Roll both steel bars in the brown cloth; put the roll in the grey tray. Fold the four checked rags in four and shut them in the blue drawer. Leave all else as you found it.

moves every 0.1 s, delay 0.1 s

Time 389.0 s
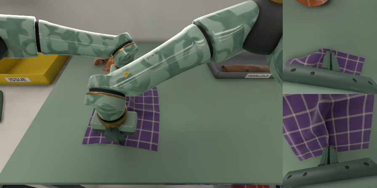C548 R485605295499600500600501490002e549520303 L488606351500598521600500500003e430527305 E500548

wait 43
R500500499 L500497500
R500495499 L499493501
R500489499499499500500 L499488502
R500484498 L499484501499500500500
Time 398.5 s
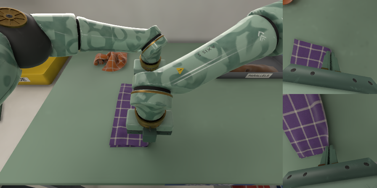C548 R508602293500600500600500496002e571515302 L510603353501598520600500497003e450528305 E500548

hold
hold
R503499499500500500514 L502499500500500500513
R506498499 L505499500
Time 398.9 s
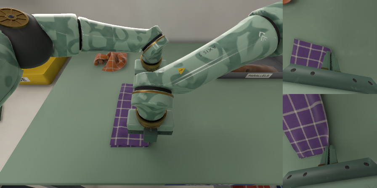C548 R508602293500600500600500495005e571515302 L510603353501598520600500497003e451528305 E500548

R507498500 L507499499
R506498499 L507498499
R504499499
hold
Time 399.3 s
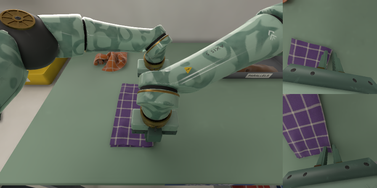C548 R511602293500600500600500496016e574514301 L513602353501598520600500497016e453528304 E500548

L500500499
hold
R500498499 L500498500
R500490499 L500490500
R500481500500499499500 L500480499
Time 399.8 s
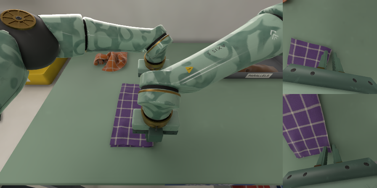C548 R511601293500600500600500496016e574514301 L513602353501598520600500497016e453528304 E500548

R499476500e502482493 L500476499501501500500
R499477499 L500478499
R500486499 L500486499
hold
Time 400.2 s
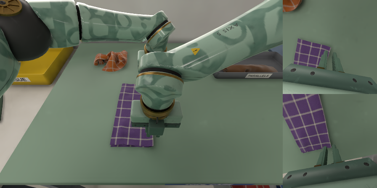C548 R511592293500600500600500497016e575508299 L513593353501598521600500496016e453523304 E500548

L500499500
hold
R500499499500500500540 L499498499500500500540
R502497501501497501540 L495497498500504500540
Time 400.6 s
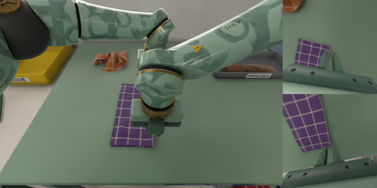C548 R511592293501600500600499497016e575508298 L513593353501598521600500496016e453522303 E500548

R505496504501493501540 L489495497500508498540
R509494506501488502523 L483492496499512497521
R511492507501485502500 L479490495499516496500
R512491507501484502500 L478490495499517496500
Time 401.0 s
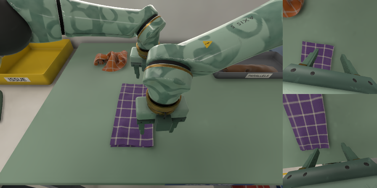C548 R514590295498600501600502509072e579507297 L508590352507598520598497482072e445521304 E500548

R511491507501484502500 L477490494499517496500
R511492507501484502500 L477490494499517496500
R511492508501484502500 L476490494499518496500
R509493508501484503500 L477490494499518497500
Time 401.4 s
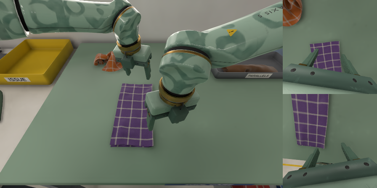C548 R518587298494600502594505533072e587506294 L498586349518597516590491458072e430519303 E500548

R507494509501484503500 L478491493499517496500
R506495509501484502500 L481494491500517496500
R504496509502484501500 L484496491501517496500
R502497509502484502500 L488497492503516496500
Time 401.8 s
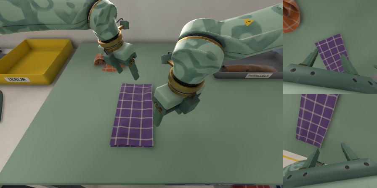C548 R521584303489599501583508555072e593506292 L489583346527596510575486436072e417520299 E500548

R500498509503483502500 L491498492504516496500
R499499509503483502500 L492499491505516495500
R499500510503483502500 L492500491505516495500
R498500510503483502500 L492501490505516495500
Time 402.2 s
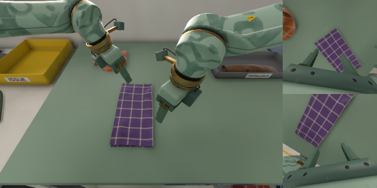C548 R521584307486599502567508574072e595507291 L485582343536593509557487419072e408522296 E500548

R497500510503483502500 L493501490505516495500
R496500510503483502500 L493500490505516495500
R496500510503483502500 L493500490504516495500
R496500510503483502500 L493501489504516495500
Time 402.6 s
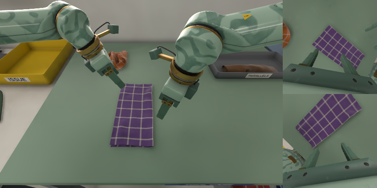C548 R520584311482598503545506589072e596509292 L482583339544589507535490407072e400526293 E500548

R496501510503483502500 L493501490505516495500
R496501509504483502500 L494501490505516495500
R495502508504483502500 L496501490505516495500
R494502509503484502500 L498503488505515496500
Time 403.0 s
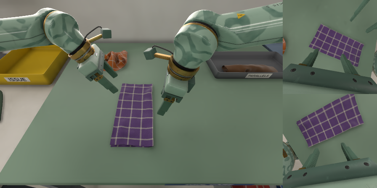C548 R518585316478598503521502598072e596511293 L479583335552586502511495401072e394530290 E500548

R492504511502487501500 L499505487504513496500
R486508513501492501500 L504511484502508498500
R480512515e477506512 L509516482
R482512513 L511515485
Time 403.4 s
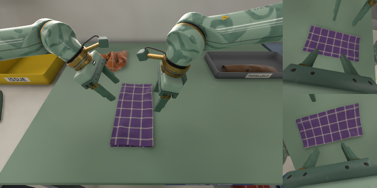C548 R513587321476597501505500600072e592514296 L480587329555583498495500400072e391533288 E500548

R487509508 L509510489e501501501
R494504503 L505505494e500499500
hold
R500500500 L500500499
